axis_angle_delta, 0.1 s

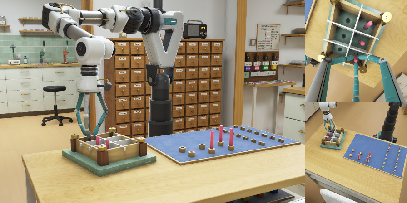R 393 -619 847, 0 -3 -100, -15 -99 3, 20, tips 0 -16 199, 14 8 199, -14 9 199. Base. Camera 1464 -1134 1145, -80 58 -16, 59 81 0

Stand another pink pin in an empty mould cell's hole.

position: 0.3 0.6 2.3; gripper: 2.5; thumb: 0.0 -0.3 0.0; index: 0.2 0.1 0.0; middle: -0.2 0.1 0.0
base: 0.0 0.0 0.0
